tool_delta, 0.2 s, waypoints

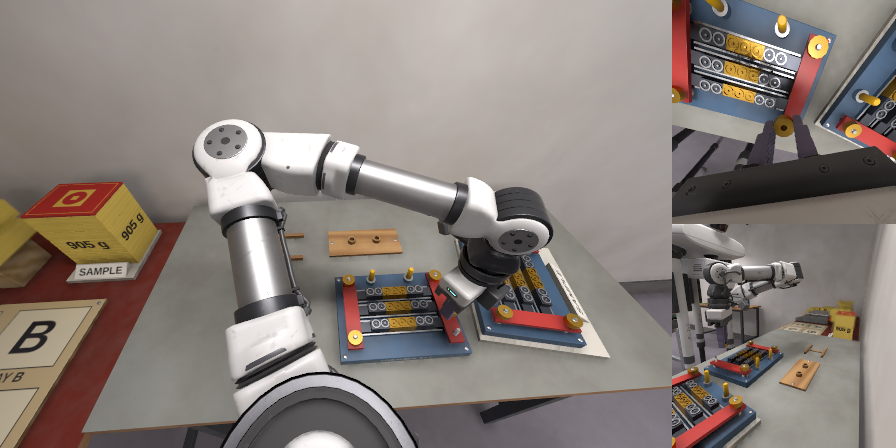R 217 441 222, 0 100 0, 84 0 55, 25. Base. Camera 551, 0 71 70, 100 0 0

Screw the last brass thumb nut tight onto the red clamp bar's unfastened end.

R473505521500500481491 B500500500
